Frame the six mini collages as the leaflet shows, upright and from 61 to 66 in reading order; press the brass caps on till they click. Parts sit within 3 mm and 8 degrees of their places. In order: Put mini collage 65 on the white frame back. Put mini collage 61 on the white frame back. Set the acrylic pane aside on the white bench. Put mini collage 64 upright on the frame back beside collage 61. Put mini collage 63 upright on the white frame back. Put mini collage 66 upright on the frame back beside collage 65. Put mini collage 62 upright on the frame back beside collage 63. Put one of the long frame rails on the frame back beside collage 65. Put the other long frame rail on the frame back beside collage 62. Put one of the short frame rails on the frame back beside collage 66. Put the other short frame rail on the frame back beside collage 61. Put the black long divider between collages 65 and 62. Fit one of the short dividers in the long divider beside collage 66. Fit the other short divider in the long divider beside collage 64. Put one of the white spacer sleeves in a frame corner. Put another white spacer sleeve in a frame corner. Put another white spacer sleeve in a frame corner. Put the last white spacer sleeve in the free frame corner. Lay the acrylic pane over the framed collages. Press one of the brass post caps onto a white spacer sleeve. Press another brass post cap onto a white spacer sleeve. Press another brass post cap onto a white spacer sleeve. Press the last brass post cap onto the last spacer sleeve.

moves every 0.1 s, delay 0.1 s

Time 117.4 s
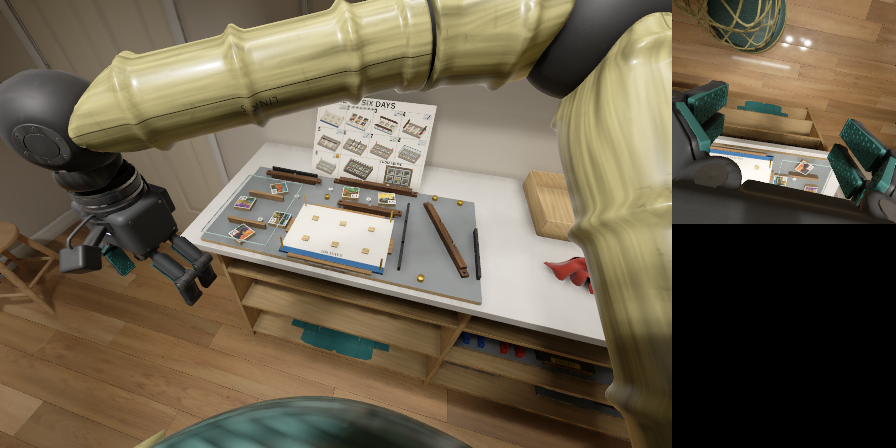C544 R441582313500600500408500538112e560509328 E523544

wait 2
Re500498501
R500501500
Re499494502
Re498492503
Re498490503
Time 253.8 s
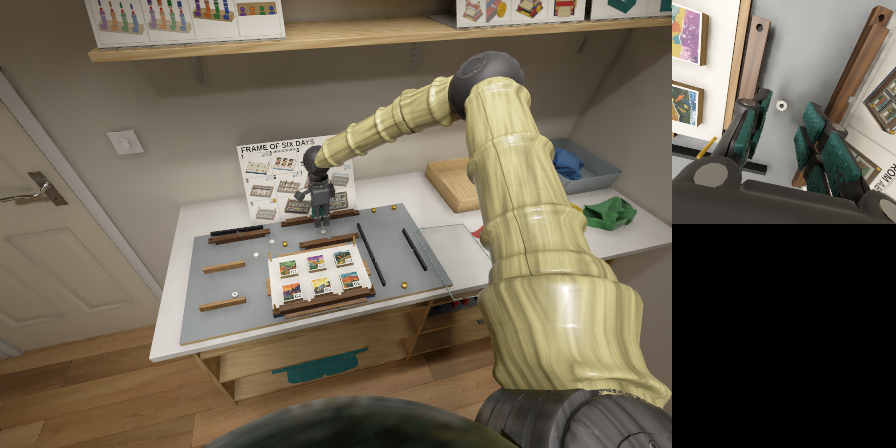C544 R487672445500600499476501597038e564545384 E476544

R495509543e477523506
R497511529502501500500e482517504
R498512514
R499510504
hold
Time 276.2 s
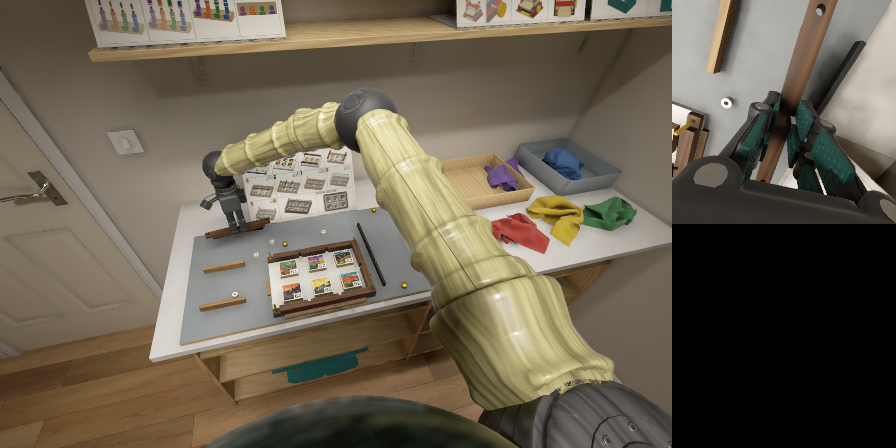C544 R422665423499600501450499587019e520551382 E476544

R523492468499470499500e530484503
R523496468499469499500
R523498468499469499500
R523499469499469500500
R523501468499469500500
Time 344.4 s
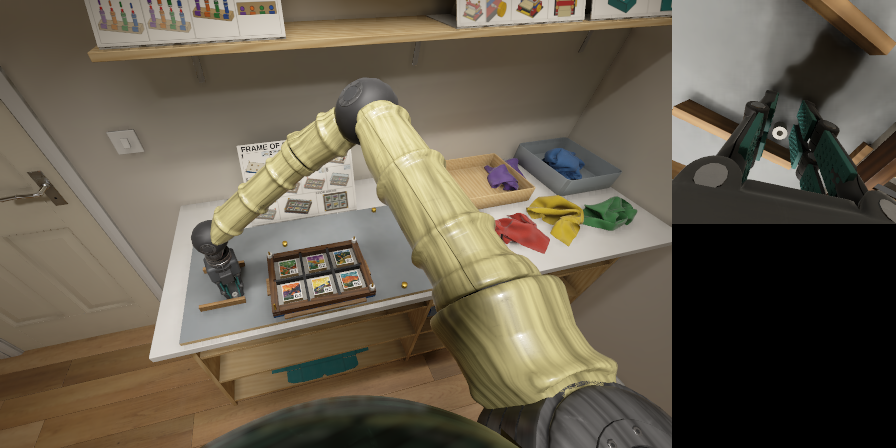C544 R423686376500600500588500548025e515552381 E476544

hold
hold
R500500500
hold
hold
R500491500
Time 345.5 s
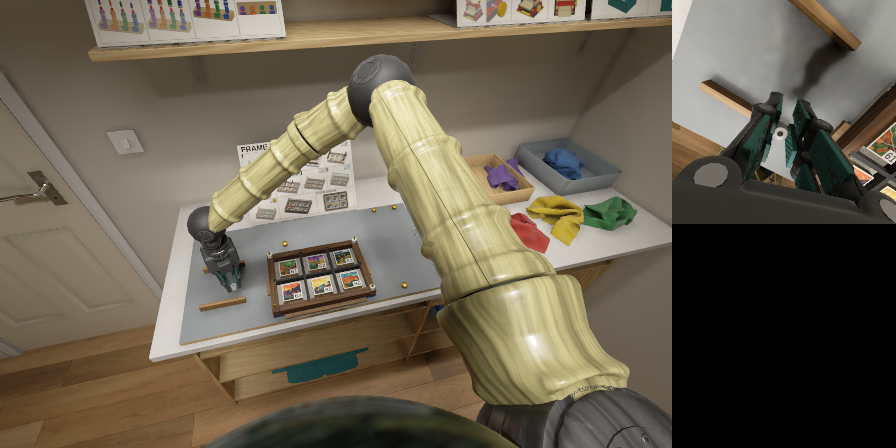C544 R429669373500600501581500558015e524540381 E476544

R536483482499481499500
R539492480499481499500
R540499480500482499500
R539502480500483499500
R533505482499486500500
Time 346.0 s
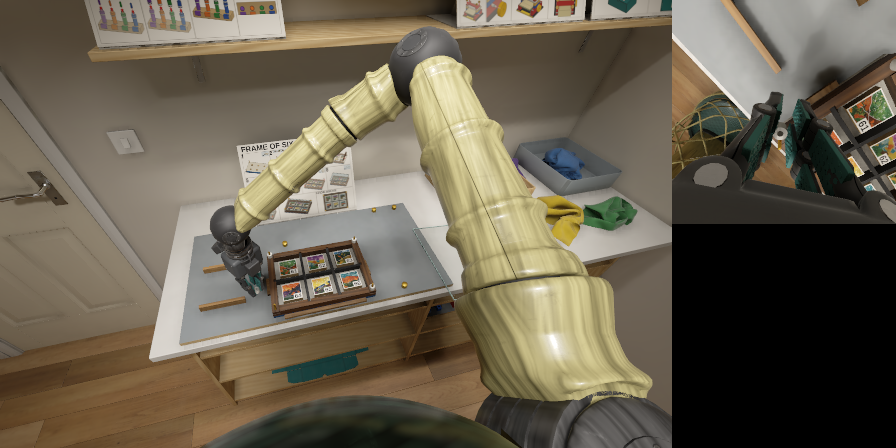C544 R448666364500600501560499580015e540533381 E476544

R526507487499490500500
R516510492
R507510496500498499500
R502507498
hold
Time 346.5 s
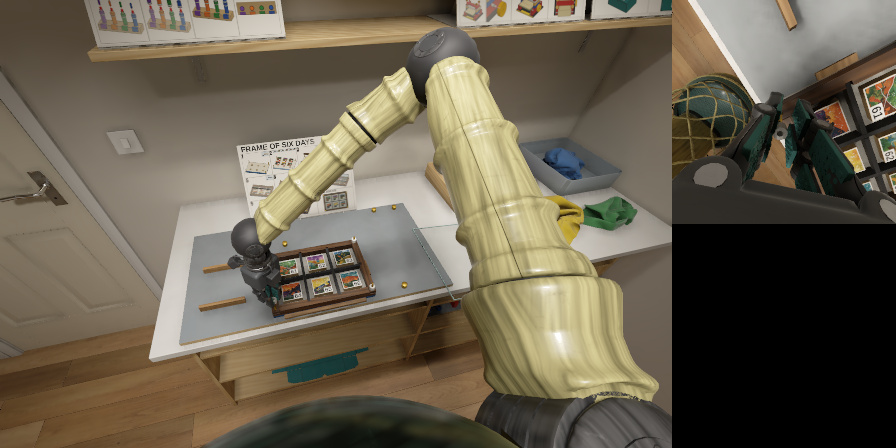C544 R456670360500600500552500586015e544534382 E476544

hold
hold
R498503500
R497506500500501500500
R498507500
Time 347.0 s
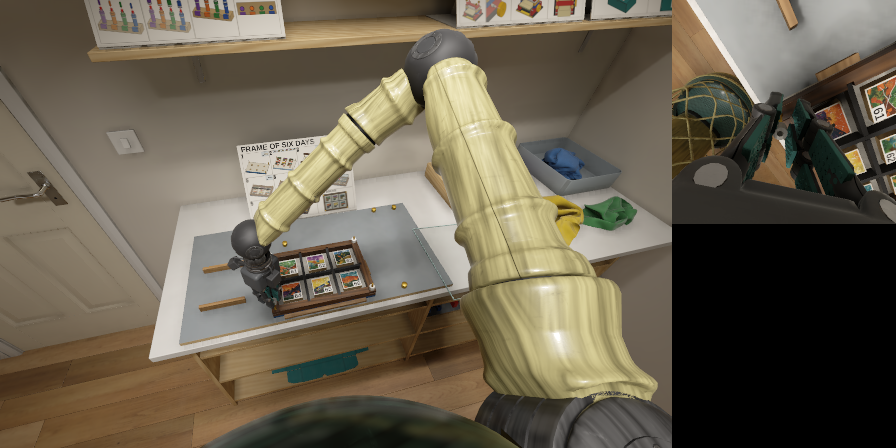C544 R455672360500600500552500585015e543535382 E476544

R500505500
R500506500
R500507500
R500509500
R500509500
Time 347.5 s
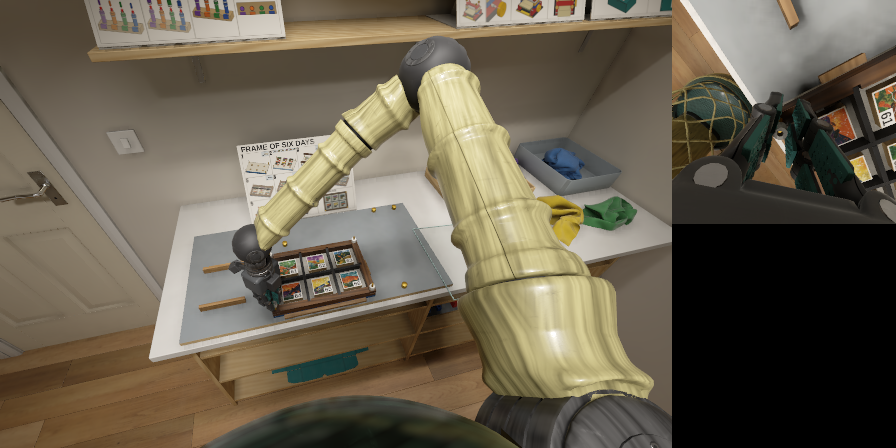C544 R455675360500600500552500585015e542537382 E476544

R500508500
R500506500
R500505500
hold
R500502500
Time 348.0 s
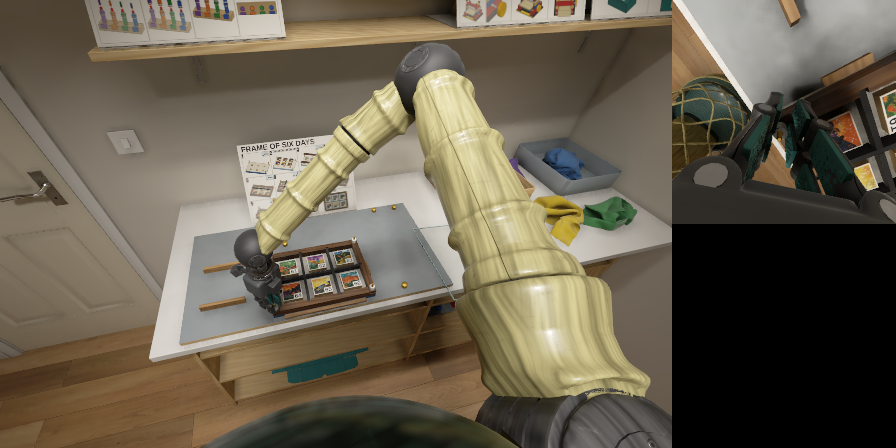C544 R455678360500600500553500585015e541539383 E476544

hold
hold
hold
R499500500500500500510
R499500500500500500506
hold
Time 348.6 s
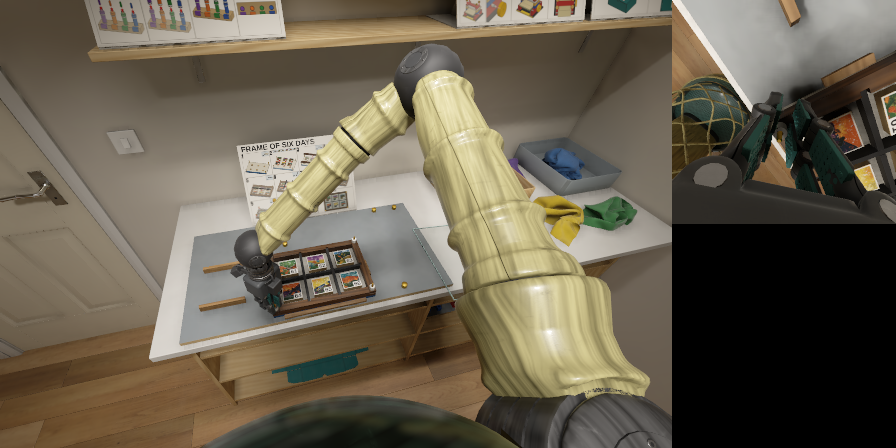C544 R455679360500600500553500585023e541540383 E476544

hold
R500493500
R500483500
R504472501
R510463503
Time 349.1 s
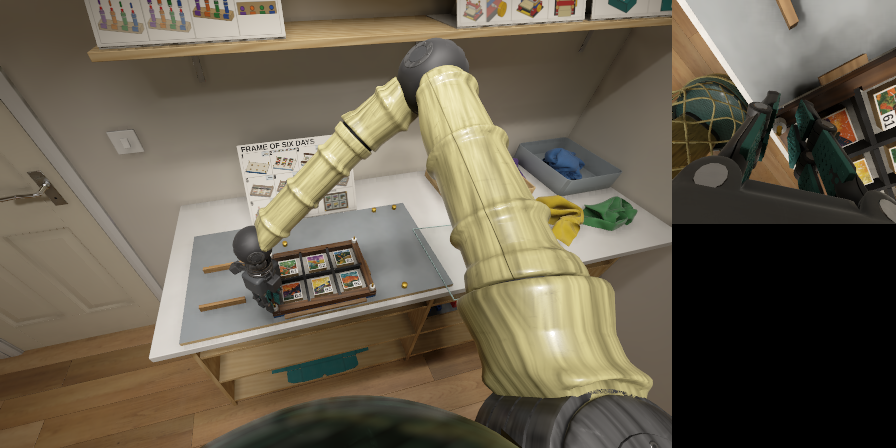C544 R456672360500600500552500585021e544535382 E476544

R522465509
R538477516
R550489521
R555496523e561500493
R555499523502499500500
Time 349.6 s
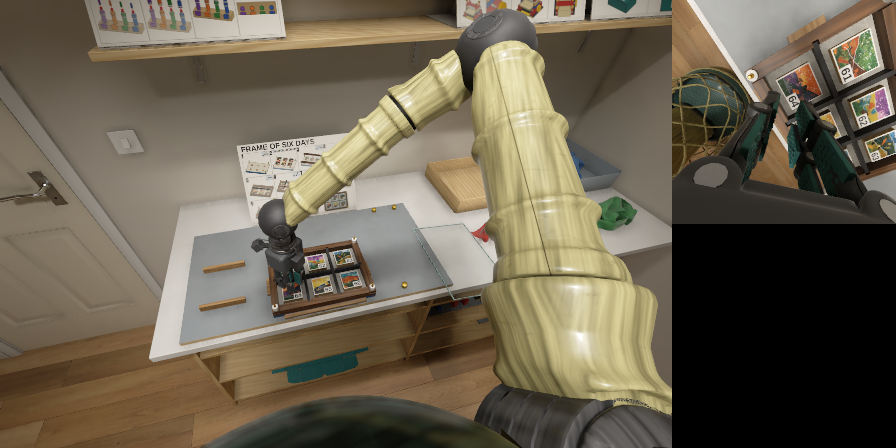C544 R479661370500600500552500585021e569528378 E476544

R552500523506498501500
R550500522510497501500
R549500521513494502500
R547500520515491502500e552503481
R546500520517488501500e553507480
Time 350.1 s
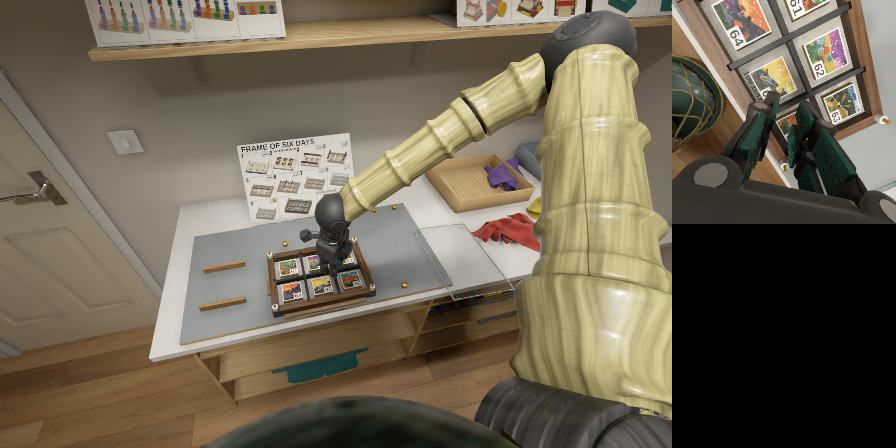C544 R503661381495598518545486588021e599528370 E476544

R545499519518486500500e550509478
R543499517518485498500e550511476
R542499515518483496500e551515473
R542499514519482495500e549517471
R541499512519482494500e547518469
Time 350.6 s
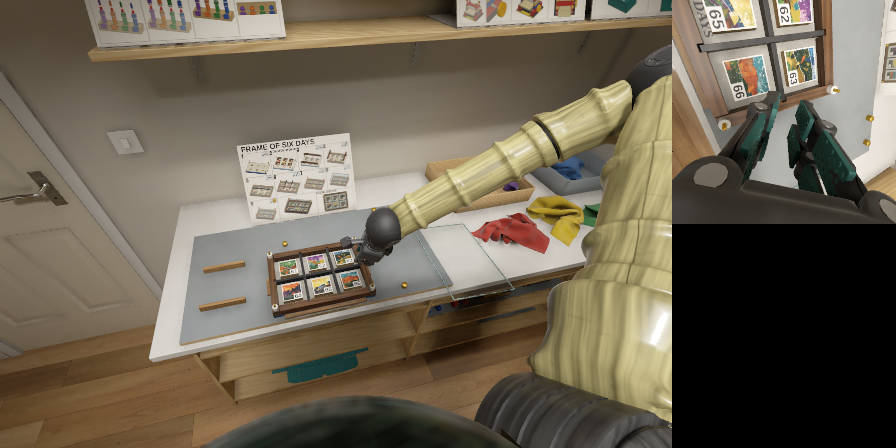C544 R527661390488588546517456588021e627534356 E476544

R539499510519482492500e545519468
R538499509519481489500e543520466
R538498507519481487500e540519464
R538499505519482486500e537516464
R536499503519482485500e519498476
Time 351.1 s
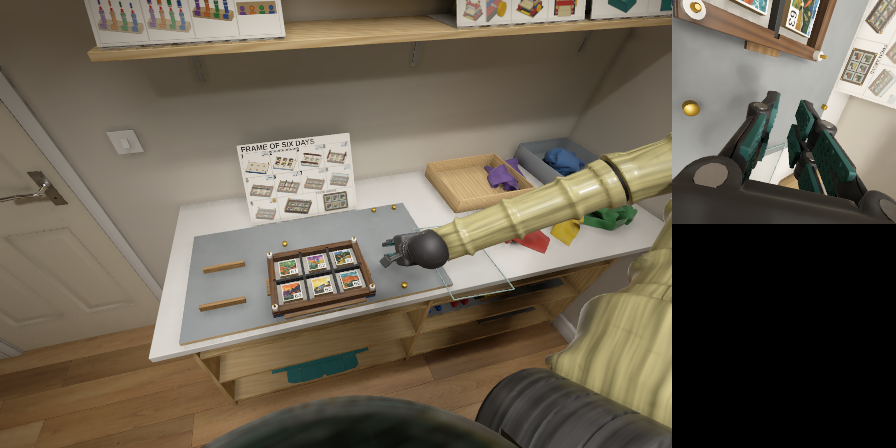C544 R548661394483571568478430568021e649544337 E476544

R535499500518483483500e503479489
R535499498518483481500e497476494
R534499495518484480500
R534498491518485479500
R533499489517486478500
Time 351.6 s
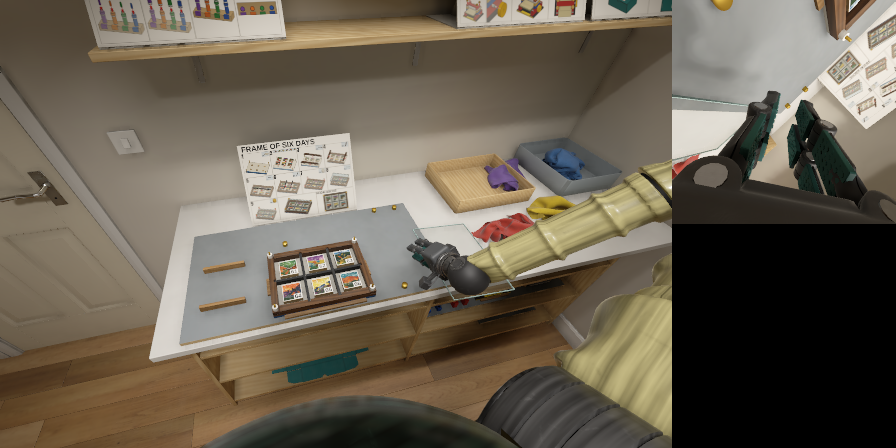C544 R567660393480552583437428530021e650534333 E476544

R533499490517487477500
R532499490517488476500
R531499489517488476500e493498507
R531499489516489475500e495500506
R532500489516491474500e495503508
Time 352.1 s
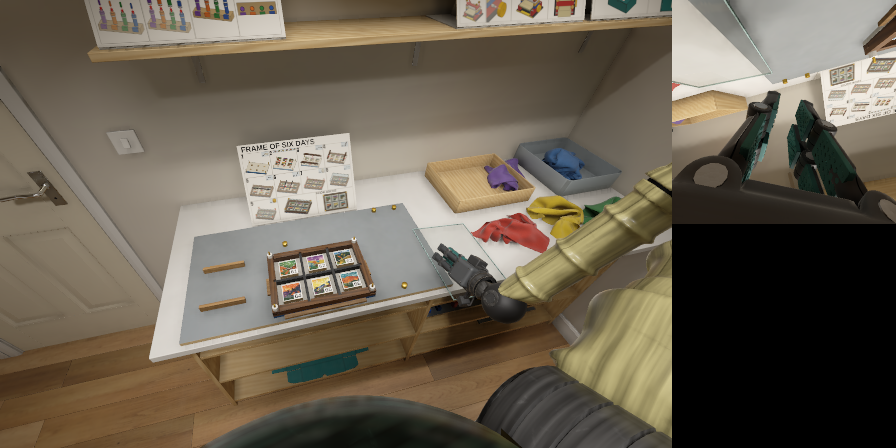C544 R585660386477533592407464490021e645529336 E476544

R531500489516492473500
R531500490516492472500
R531499490515493472500
R531499489515494472500e499510505
R531500489515495472500e504512501
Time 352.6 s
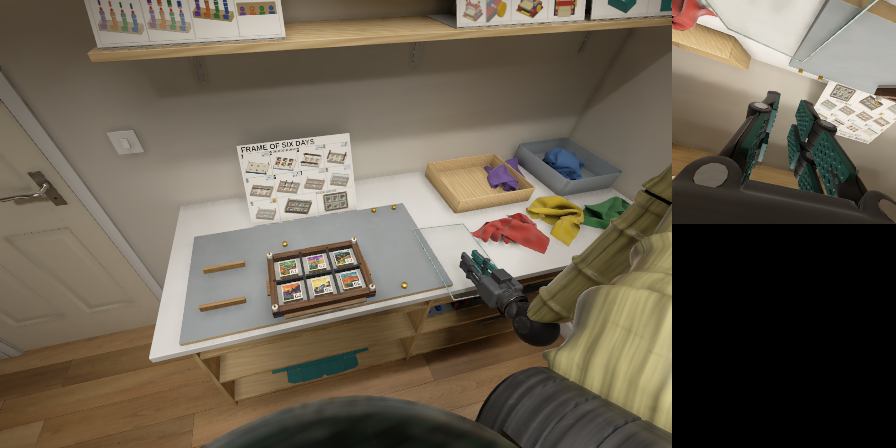C544 R601660381477520595404513474021e642532341 E476544

R532500489514496472500e507511497
R532500489513497472500e505510499
R533500488513497471500e503509502
R532501488513498471500
R532504489512498472500
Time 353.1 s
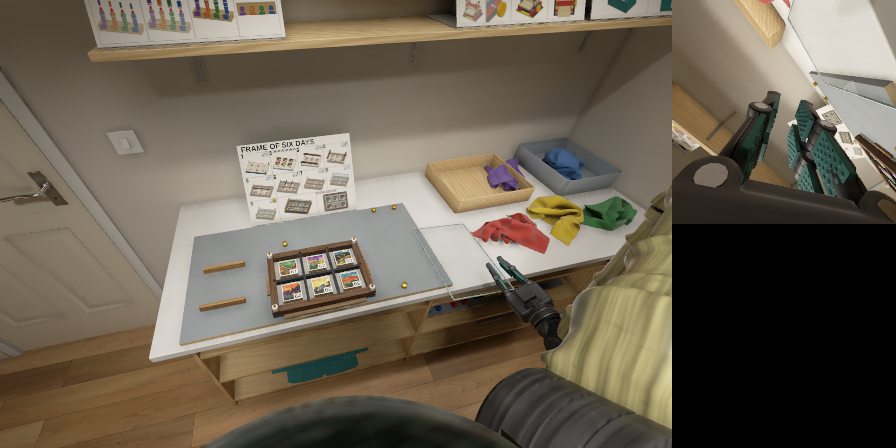C544 R620660374477507597431570479021e644537341 E476544

R531511489511499472500
R528518489511499472500
R521526492510500472500e521532485
R512533495509500473500e525536479
R505535497508500475500e523537479
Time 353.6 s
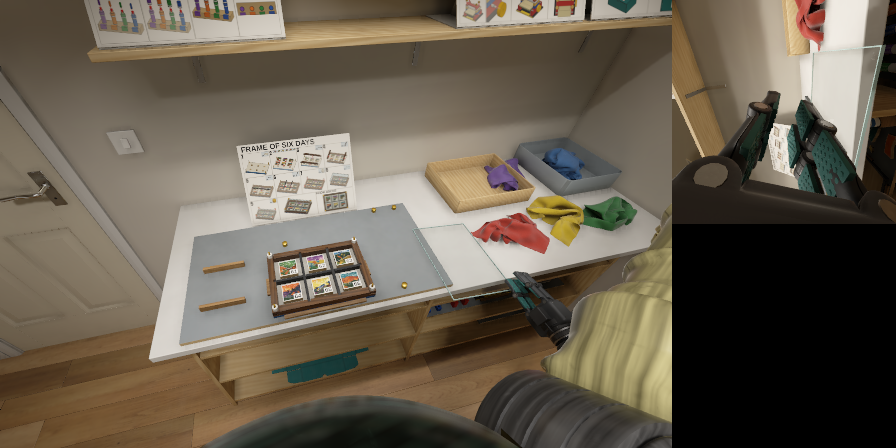C544 R631673370477500597476597494021e652552336 E476544

R501532498506500479500e520534479
R499526500503501486500e516526481
R498518499e512518484
R498511498
hold
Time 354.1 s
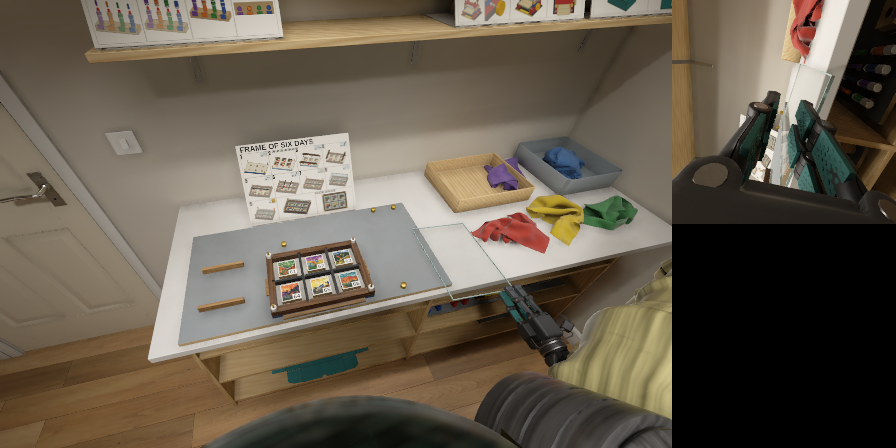C544 R630684369479499598492600499021e658565326 E476544

hold
R496498499
hold
hold
hold
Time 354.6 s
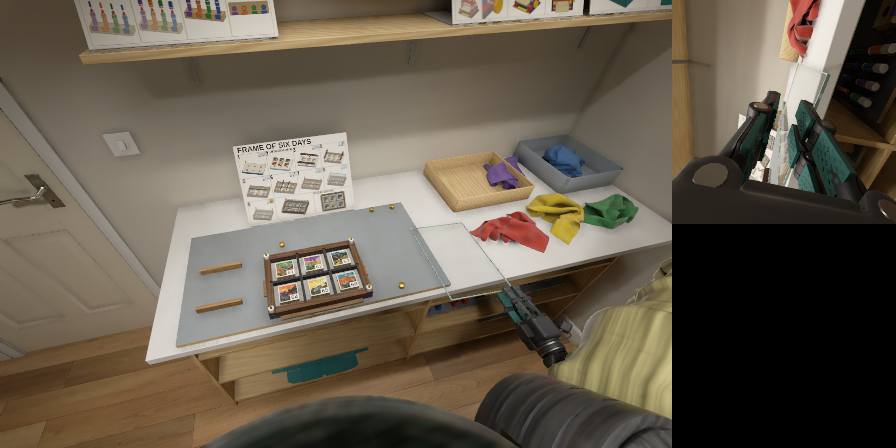C545 R627684368478500598492600498021e654564326 E476544

R496499498
R496499498
hold
hold
hold
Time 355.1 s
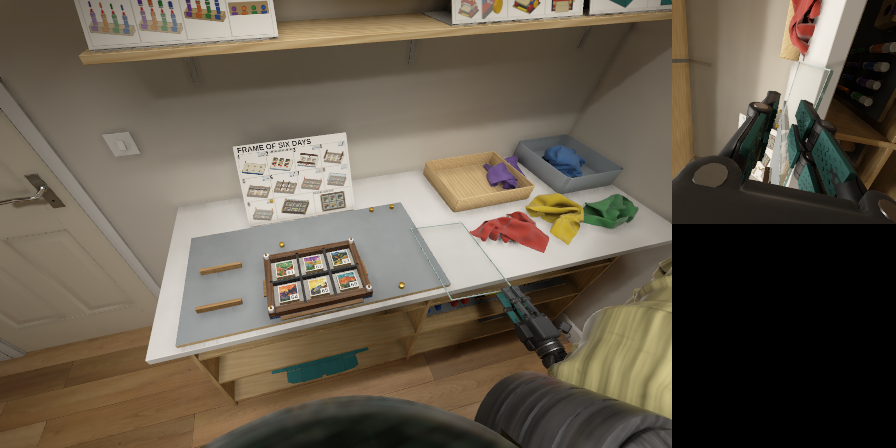C545 R627684367478500598492600498021e655564326 E476544

hold
R499508501
R499516503500499500500
R500522505
R501523507
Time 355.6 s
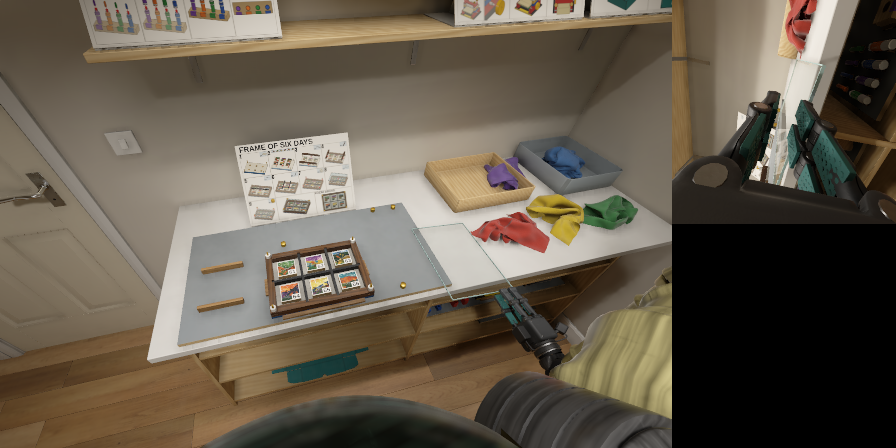C544 R628689370478500597492600499021e662570321 E476544

R499516511
R498508517
R496503523
R495501523
R495500519
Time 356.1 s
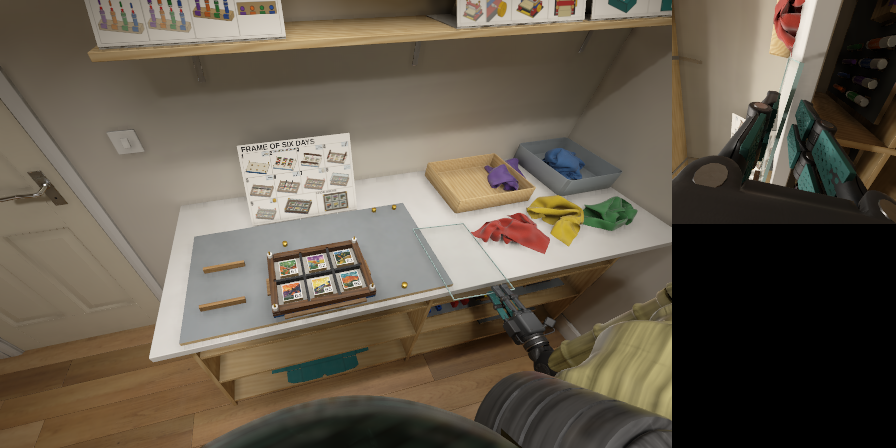C544 R628694381478500597492600498021e666576316 E476544

R497499512
R498499506
hold
hold
hold
